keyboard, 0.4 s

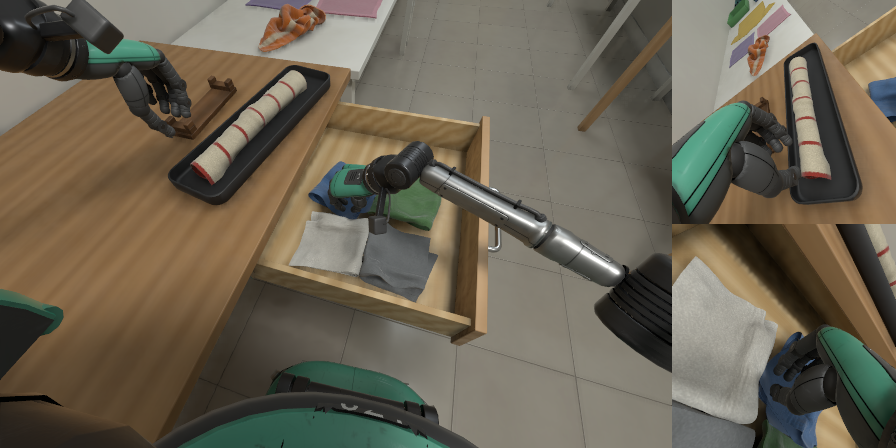R 14 499 368, 6 98 21, -94 -1 35, 10, tips 15 34 125, 21 60 126, 4 60 125, -13 60 122, -27 62 109. L -252 249 354, 2 100 8, -20 8 -98, 26, tips 15 -26 124, 21 -68 125, 4 -67 125, -13 -68 122, -28 -70 109. Base. Head 11 49. Camera 1259, -2 84 54, 100 3 0

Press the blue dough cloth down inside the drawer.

R> d1 f4 l1 x1 L> x1
